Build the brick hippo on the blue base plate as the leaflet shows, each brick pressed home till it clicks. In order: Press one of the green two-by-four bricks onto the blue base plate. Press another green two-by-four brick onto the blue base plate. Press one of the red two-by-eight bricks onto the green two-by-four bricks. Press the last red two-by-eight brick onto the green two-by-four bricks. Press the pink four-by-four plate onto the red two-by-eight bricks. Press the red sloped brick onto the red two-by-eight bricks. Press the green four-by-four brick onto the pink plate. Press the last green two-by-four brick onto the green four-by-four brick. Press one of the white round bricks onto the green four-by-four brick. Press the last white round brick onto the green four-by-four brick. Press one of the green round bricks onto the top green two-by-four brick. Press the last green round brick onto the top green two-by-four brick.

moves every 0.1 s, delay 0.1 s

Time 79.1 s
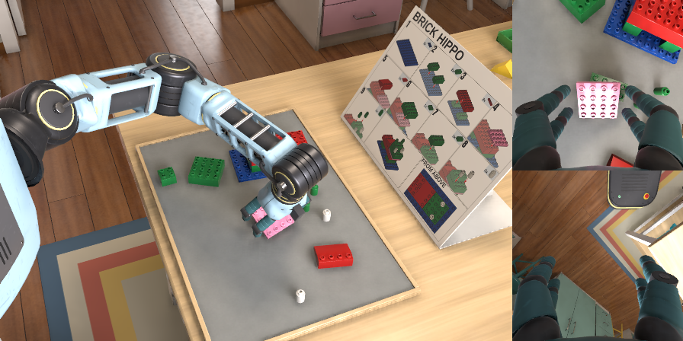C545 R456644259500600500533500594112t519434631i519566631m481566631r481434631e383598257 L507719442483590540582490557073t519545631i519455631m481455631r481545631e462665470

L501508502
L501506501
hold
hold
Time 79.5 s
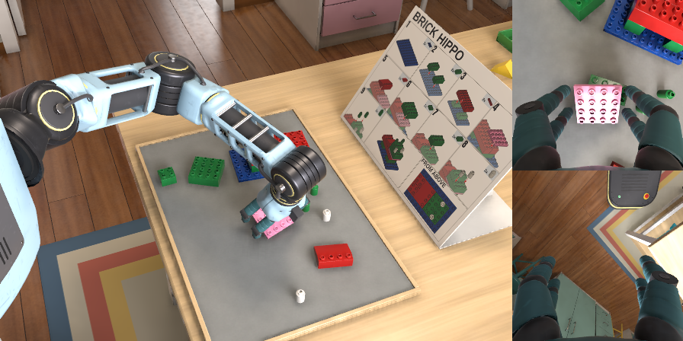C545 R456644259500600500533500594112t519434631i519566631m481566631r481434631e383598257 L506721443483590540582490557073t519545631i519455631m481455631r481545631e462665471

hold
Lt500492500i500508500m500508500r500492500
Lt500488500i500511500m500512500r500489500
Lt500488500i500511500r500489500
Lm500512500r500489500
Lt500497499i500505499m500505499r500496499
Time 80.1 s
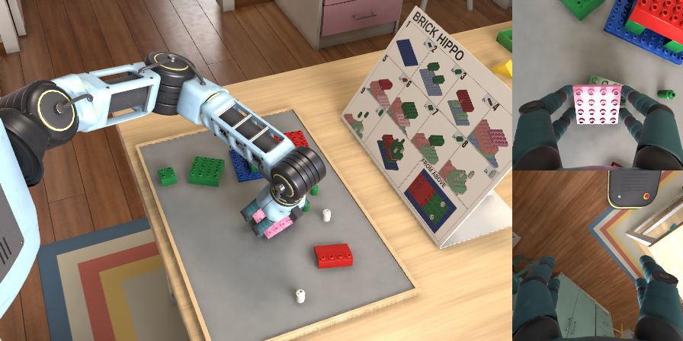C545 R456644259500600500533500594112t519434631i519566631m481566631r481434631e383598257 L506721444483590540582490557059t519537631i519461632m481461631r481538631e461665471

Lt500493499i500513499m500512499r500490499
Lt500489498i500519497m500518497r500483497
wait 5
L502500499
L502495498499502500500
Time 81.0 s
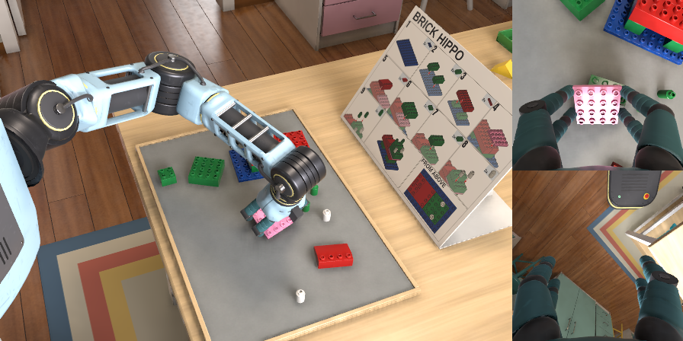C545 R456644259500600500533500594112t519434631i519566631m481566631r481434631e383598257 L506721444483590540582490557058t519536631i519462631m481462631r481537631e461665471

L502483499497511499500
L501470502495521498500
L499464510493532498500
L497466518491539499500
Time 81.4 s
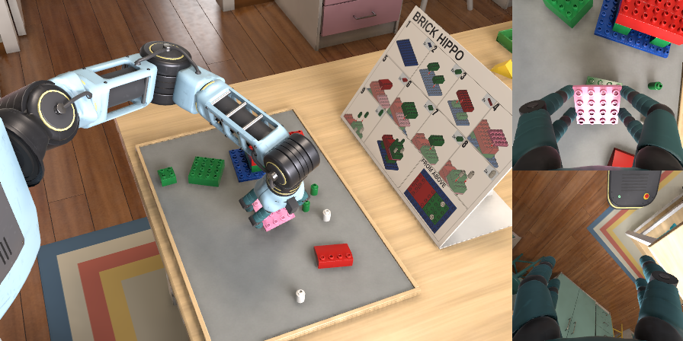C545 R456644259500600500533500594112t519434631i519566631m481566631r481434631e383598257 L507714444491592539589490544058t519536631i519462631m481462631r481537631e460661474

L497476526490543501500
L496486531490544502500
L496494534490544503500e448419509
L496498535490544504500
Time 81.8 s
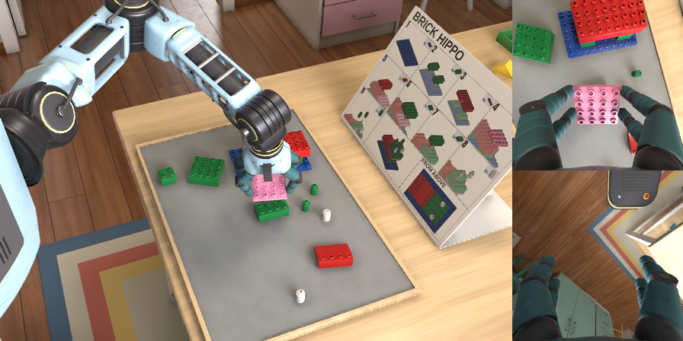C545 R456644259500600500533500594112t519434631i519566631m481566631r481434631e383598257 L505706453508596528600493494058t519536631i519462631m481462631r481537631e448639483

L497501536490543505500
L497503536491543506500
L497504537493544507500
L497504537494544507500
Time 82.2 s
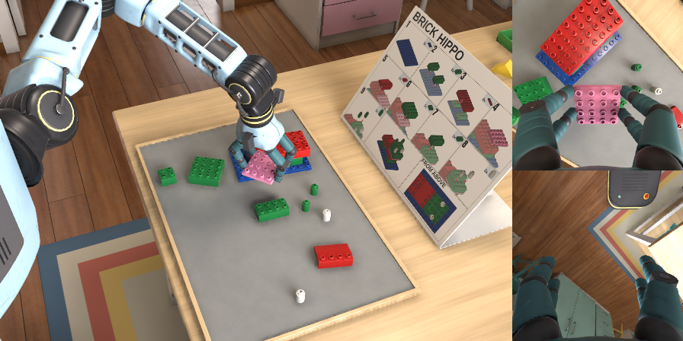C545 R456644259500600500533500594112t519434631i519566631m481566631r481434631e383598257 L504706465512599511583496445058t519536631i519462631m481462631r481537631e436623483

L497505539495544508500
L496507540496543509500
L496512539498539508500
L496516534499532507500
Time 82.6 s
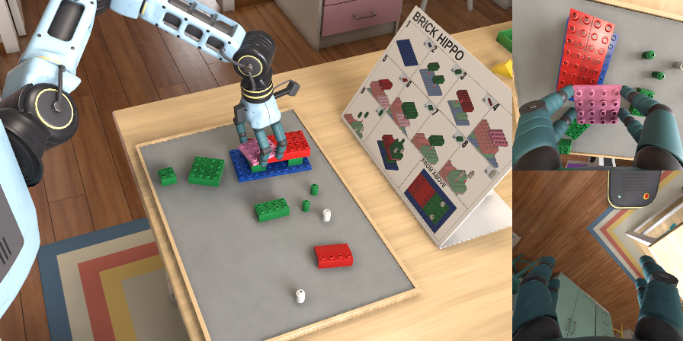C545 R456644259500600500533500594112t519434631i519566631m481566631r481434631e384598257 L501709480504600500539498408058t519536631i519462631m481463631r481537631e433623484

L498514522500520504500
hold
hold
hold
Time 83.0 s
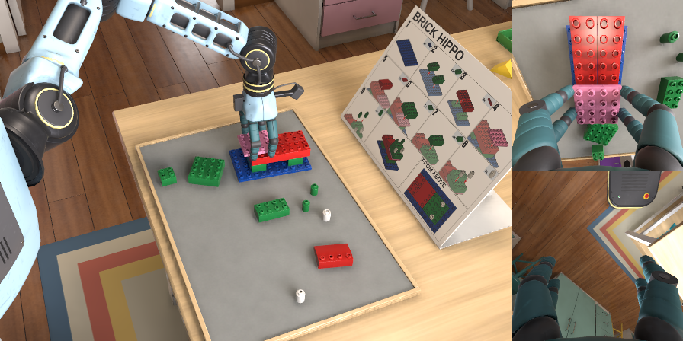C545 R456644259500600500533500594112t519434631i519566631m481566631r481434631e384598257 L501712486500600499523499403058t519536631i519462631m481463631r481537631e434625485

L502501499501500500500
L502501499
hold
hold
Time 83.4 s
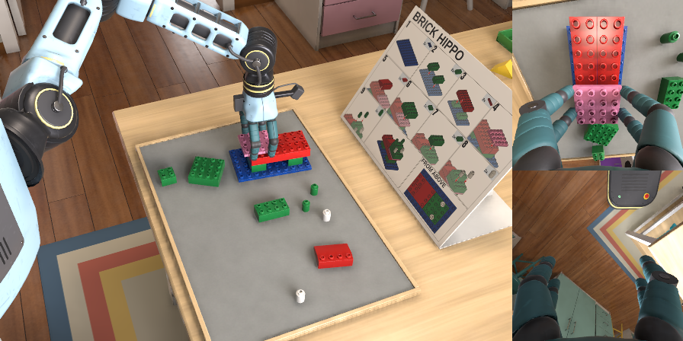C545 R456644259500600500533500594112t519434631i519566631m481566631r481434631e384598257 L501712486500600500523500403058t519536631i519462631m481463631r481537631e434625485

hold
hold
L501500499
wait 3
L502502500500501501500
L501504501
L501505500
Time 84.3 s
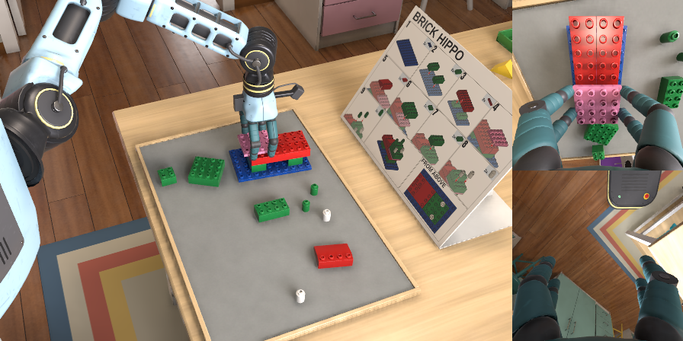C545 R456644259500600500533500594112t519434631i519566631m481566631r481434631e384598257 L501712486500600500522500402058t519536631i519462631m481463631r481537631e434625485

L501506500
L502506499
L502506500
hold
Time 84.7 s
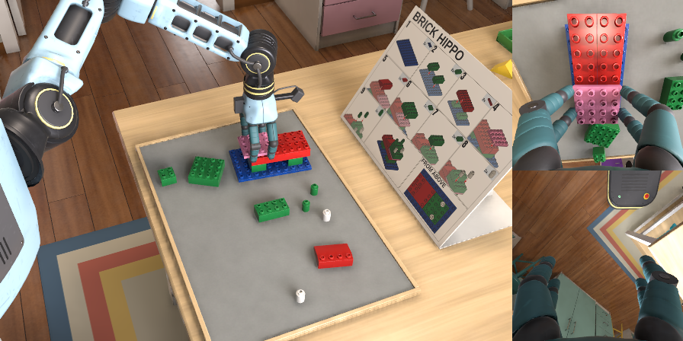C545 R456644259500600500533500594112t519434631i519566631m481566631r481434631e384598257 L501714486499600499522500402058t519536631i519462631m481463631r481537631e435626485

L501503500
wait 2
L501502499t500494499i500509499m500509499r500491499
L501501499t500499500i500499500m500499500r500499500
Lt500502500i500498500m500498500r500502500
L502500500t500504500i500496500m500496500r500504500
L502498500t500505500i500496500m500496500r500505500
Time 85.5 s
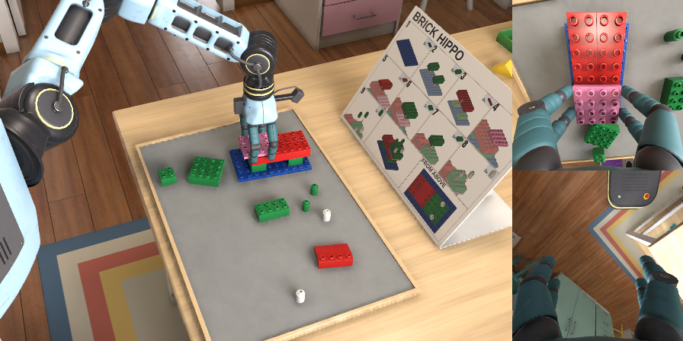C545 R456644259500600500533500594112t519434631i519566631m481566631r481434631e384598257 L501714486499600500522500402062t519538631i519460631m481460631r481539631e435626485

L503496500500499499500i500497500m500497500
L503496500i500499500r500502500
hold
hold
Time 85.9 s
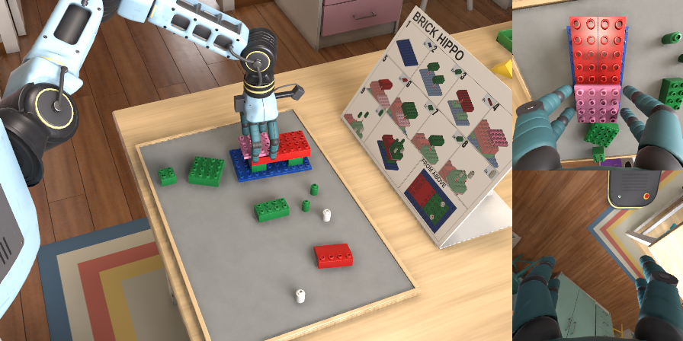C545 R456644259500600500533500594112t519434631i519566631m481566631r481434631e384598257 L501713486500600499523499403069t519542631i519457631m481457631r481542631e435626485

hold
Lt500493500i500506500m500506500r500494500
Lt500487500i500512500m500512500r500488500
Lt500487500i500512500m500512500r500488500
Lt500499500i500501500m500501500r500497500
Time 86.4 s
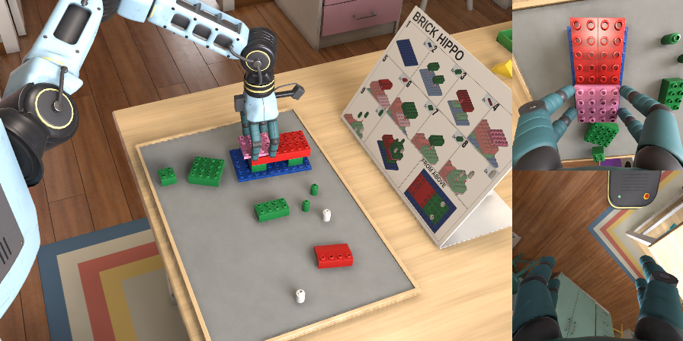C545 R456644259500600500533500594112t519434631i519566631m481566631r481434631e384598257 L501712486500600499523499403057t519536631i519462631m481462631r481537631e435625485

Lt500495500i500509499m500509499r500492499
hold
Lr500493499
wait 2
L501507500
L501511500
L501516500
L501519500500500501500
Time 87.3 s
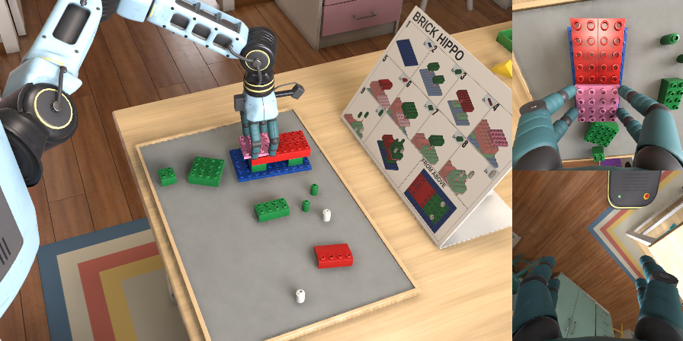C545 R456644259500600500533500594112t519434631i519566631m481566631r481434631e384598257 L501712486501600500523499403055t519535631i519464631m481464631r481535631e435625485

L502519500500500502500
L503514501500500502500
L502506500499500501500t500493499i500511499m500511499r500490499
L501504500499500499500t500491499i500512499m500512499r500488499
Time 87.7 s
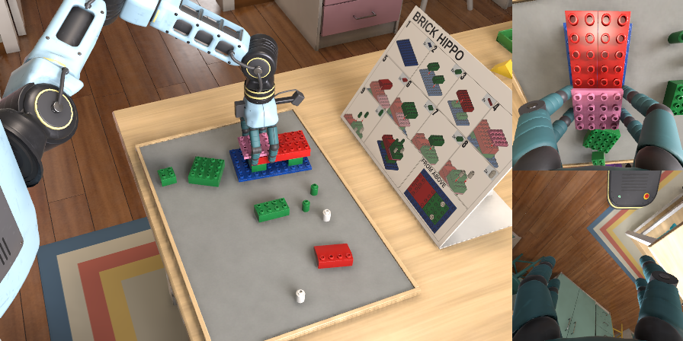C545 R456644259500600500533500594112t519434631i519566631m481566631r481434631e384598257 L501716486499600500523500403058t519537631i519462631m481462631r481537631e436627485

L501504500500500498500i500513499m500513499r500486499
L501504500501500498500t500489498i500515498m500515498r500485498
L502504500502500500500t500488498i500516498m500516498r500484498
L502504500502500502500i500518497m500518497r500482497
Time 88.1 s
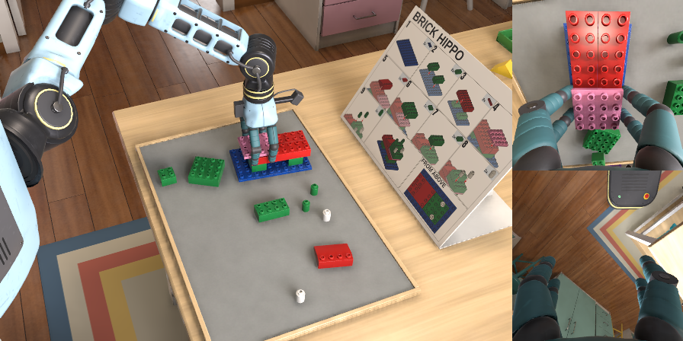C545 R456644259500600500533500594112t519434631i519566631m481566631r481434631e384598257 L501716486501600499523499403058t519537631i519462631m481462631r481537631e436627485

Lt500487498i500519497m500519497r500481497
L502503500499500500500t500486498i500521497m500521497r500480497
L502496500t500485498i500522496m500522496r500479496
L502490500t500484498i500524496m500524496r500477496
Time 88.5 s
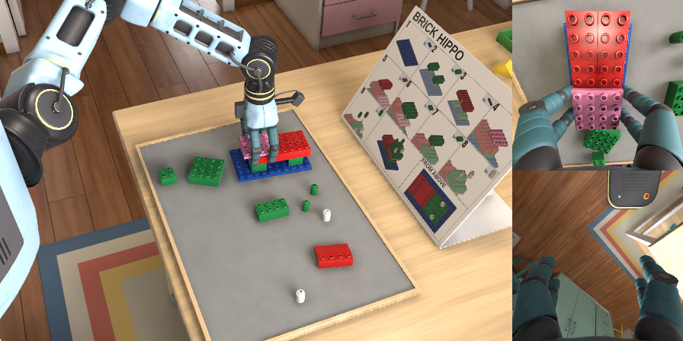C545 R456644259500600500533500594112t519434631i519566631m481566631r481434631e384598257 L501716486500600500523501403058t519536631i519462631m481462631r481536631e436627485

L502489500t500483497i500525495m500525495r500476495
Li500527495m500527495r500475495
L501498499t500482497i500528494m500528494r500473494
Lt500481496i500529493m500529493r500472493
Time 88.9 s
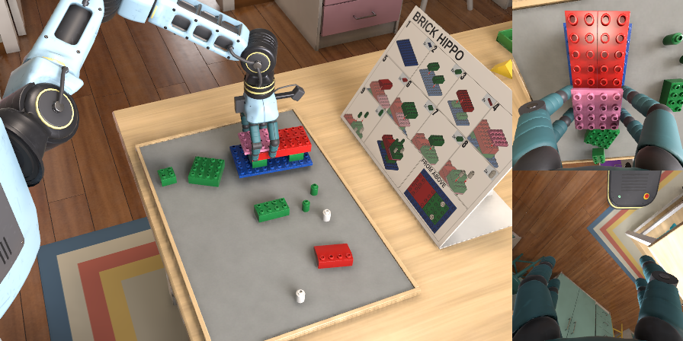C545 R456644259500600500533500594112t519434631i519566631m481566631r481434631e384598257 L501713486500600500523500403057t519536631i519462631m481462631r481536631e435626485

Lt500480496i500530493m500530493r500471493
Lt500479496i500532492m500532492r500469492
L501504499t500478495i500533491m500533491r500468491
L501507499i500534491m500534491r500467491
L501508499t500477495i500536490m500536490r500466490
